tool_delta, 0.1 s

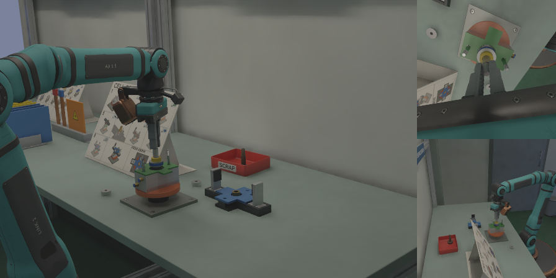R -164 409 1477, 0 100 0, -27 0 -96, 11. Camera 584, -1 26 96, 100 4 0

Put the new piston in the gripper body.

R499500503500500500489
